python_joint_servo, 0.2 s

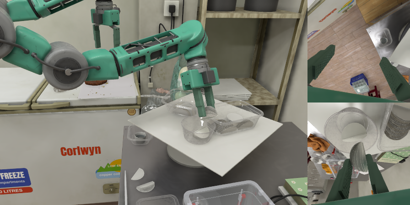R joints 21 7 37 58 104 128 30, 445 -538 1073, -22 -45 -87, 96 -26 -10, 31. L joints -32 10 66 36 121 146 153, 473 -59 1198, 0 0 -100, 0 -100 0, 104. Torso joints 515. Base. Camera -156 -832 1424, 69 58 -43, 65 -76 1
right.servo_j([0.371, 0.114, 0.646, 1.009, 1.810, 2.229, 0.532])
right.gripper.move(0.031)
left.servo_j([-0.558, 0.173, 1.153, 0.624, 2.120, 2.548, 2.679])
left.gripper.move(0.104)
torso.move(0.515)
base.move(0.000, 0.000, 0.000)

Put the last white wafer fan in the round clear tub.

right.servo_j([0.276, 0.065, 0.650, 1.028, 1.675, 2.249, 0.609])
right.gripper.move(0.029)
left.servo_j([-0.558, 0.171, 1.154, 0.628, 2.122, 2.547, 2.680])
